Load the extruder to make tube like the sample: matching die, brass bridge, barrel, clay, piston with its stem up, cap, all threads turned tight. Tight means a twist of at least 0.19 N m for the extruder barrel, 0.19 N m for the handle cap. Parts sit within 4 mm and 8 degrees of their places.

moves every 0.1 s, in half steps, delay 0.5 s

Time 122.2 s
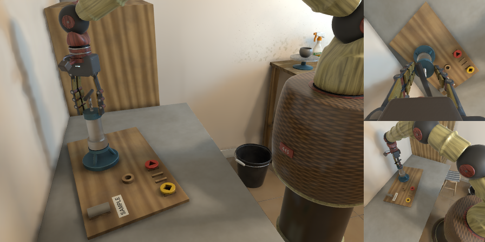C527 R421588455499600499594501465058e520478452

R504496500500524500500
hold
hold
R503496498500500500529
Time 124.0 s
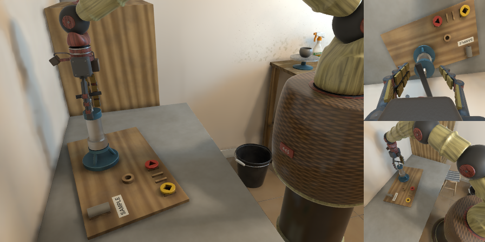C527 R421588454499600499518499402087e520478452

R503496498500390500500
R503496498500390500500
R503494498501392502500
R504496500501392502500
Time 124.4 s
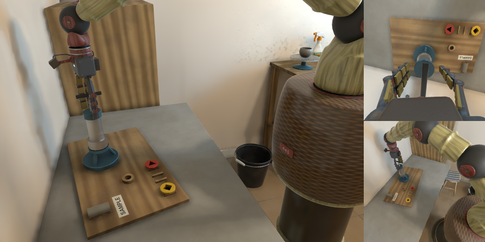C527 R421588454498600499561500420087e520478451

R504496500500392500500
R504496500500392500500
R503496498500392500500
R503496498501390502500
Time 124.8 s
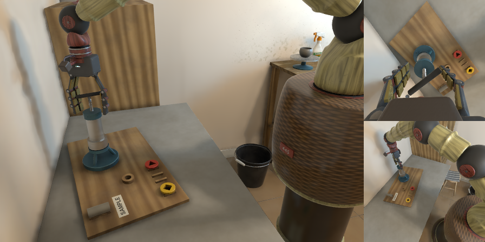C527 R421588454499600499599501486087e520479451

R503494498501390502500
R504494500501392502500
R504496500500392500500
R503496501500392500500
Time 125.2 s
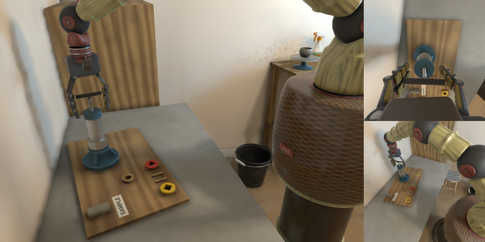C527 R421588454499600499575502567087e520478451

R502496499500392500500
R502496499501396502500
R503496498501412502500
R506496498501436502500
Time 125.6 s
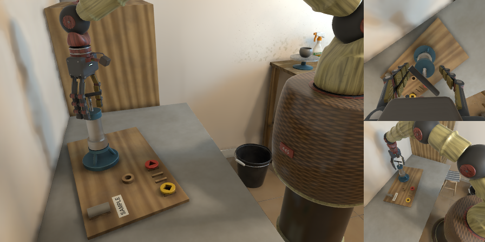C527 R421588454498600499516501599087e520478451

R504494500500466500500
R504496500500488500500
hold
R503496498500500500461
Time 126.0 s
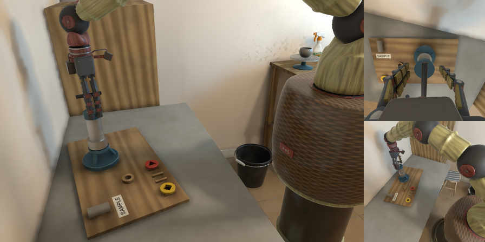C527 R421588454498600499437500577087e520478452

hold
hold
hold
hold
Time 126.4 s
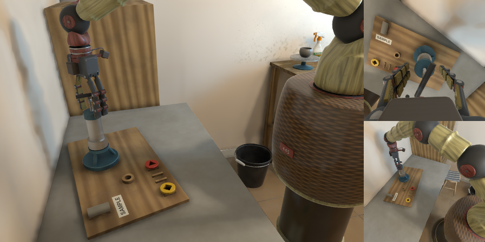C527 R421588455499600499421500561087e520478452

hold
hold
hold
hold
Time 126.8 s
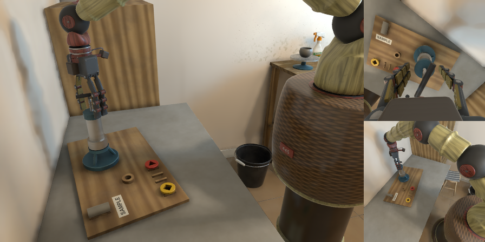C527 R421588454499600499421500561082e520478452

hold
R503496498500504500500
R503496498500522500500
R503498498500546500500
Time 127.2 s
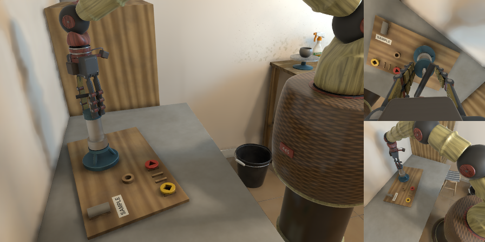C527 R421588454499600499421500561059e520478452

R503498498500574500500
R503498498500596500500
R503498498500606500500
R503498498500608500500
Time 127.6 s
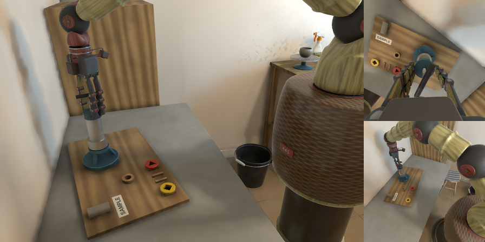C527 R421588454499600499422500562058e520478452

R503498498500608500500
R503498498500610500500
R503498498500610500500
R503498498500610500500
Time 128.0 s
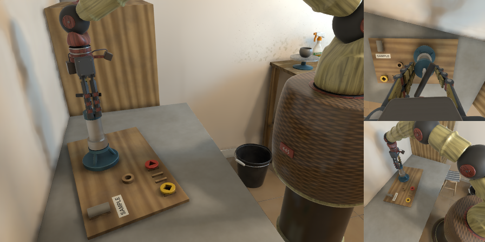C527 R421588454498600499459500591058e520479452

R503498498499608498500
R503498498497608499500
R503498498498610501500
R503498498500610500500
